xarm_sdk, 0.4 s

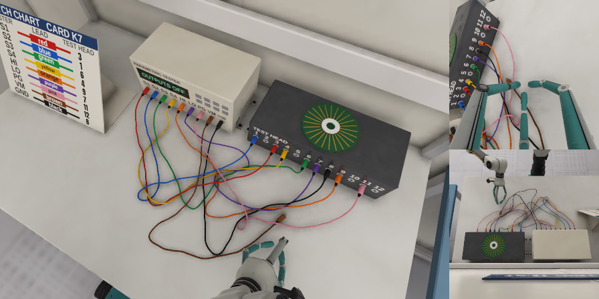R 506 -373 43, 61 -18 -77, -75 16 -64, 20, tips 0 -16 200, 14 8 199, -14 8 199. Base. Camera 386 -288 724, 40 21 -89, 47 -88 0
arm.set_servo_cartesian([505.9, -372.8, 42.5, -140.4, -2.0, -103.8])
arm.set_gripper_position(96)
arm.move_thumb(0.0, -15.8, 199.6)
arm.move_index(14.4, 8.4, 199.0)
arm.move_middle(-14.3, 8.2, 199.1)
base.move(0.0, 0.0, 0.0)

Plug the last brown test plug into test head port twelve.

arm.set_servo_cartesian([514.9, -384.4, 44.9, -144.8, -1.7, -91.6])
arm.move_thumb(0.0, -15.9, 199.5)
arm.move_index(14.3, 8.3, 199.0)
arm.move_middle(-14.2, 8.2, 199.1)
base.move(0.0, 0.1, 0.0)
